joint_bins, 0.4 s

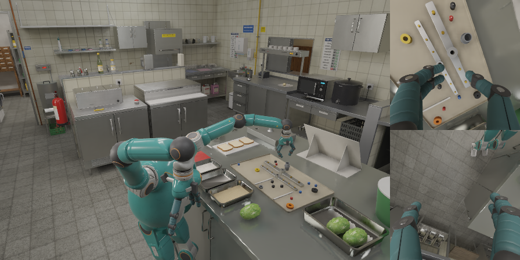R joints -3 147 14 63 -36 106 85, 385 -456 444, 0 0 -100, 0 100 0, 126, tips 0 -75 146, 12 74 147, -12 74 147. L joints 108 79 -113 47 -70 79 13, 522 636 183, 5 20 -98, 88 46 14, 40, tips 0 29 146, 12 -28 147, -12 -28 146. Torso joints 471. Base. Camera 732 -1005 1003, -45 81 -38, 88 48 -1

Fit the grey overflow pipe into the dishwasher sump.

128 128 128 128 128 128 128 255 128 128 128 128 128 128 128 128 128 118 128 130 121 118 112 69 79 128 128 128 128 128 128 128 128 128 128 128 128 128
